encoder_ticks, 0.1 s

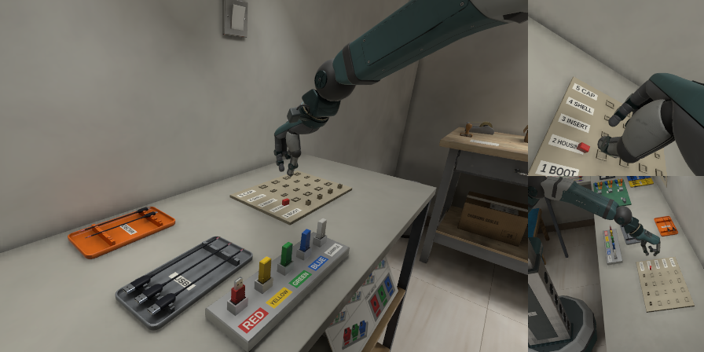R joints 109 40 77 27 0, -157 -657 104, 0 0 -100, -33 -94 0, 9, tips 15 30 124, 15 64 125, 7 44 75. Torso joints 517. Base. Camera 395 -277 328, -73 -59 -35, -64 77 5
3293,2497,2926,2350,2047,9,15,30,124,15,64,125,7,44,75,517,0,0,2048

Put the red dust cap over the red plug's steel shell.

3295,2502,2929,2342,2046,9,15,30,124,15,65,126,7,44,75,517,1,0,2048
